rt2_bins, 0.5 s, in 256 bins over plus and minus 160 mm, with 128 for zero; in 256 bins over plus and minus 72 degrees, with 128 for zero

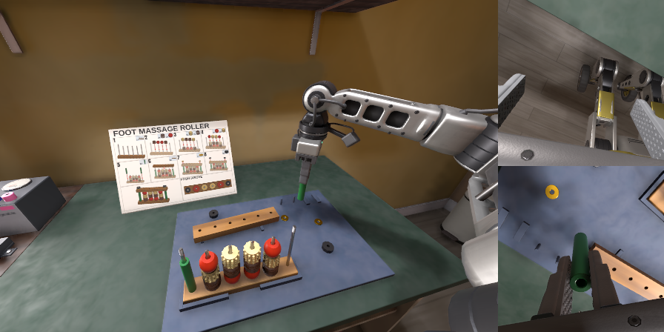R 410 -376 935, 0 0 -100, -58 82 0, 17. L 289 281 1016, 0 0 -100, 0 -100 0, 110. Base. Camera 119 -43 1214, 76 -41 -51, -48 -88 0

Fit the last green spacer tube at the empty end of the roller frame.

0 79 186 181 128 128 128 229 128 128 128 128 128 128 0 128 128 128
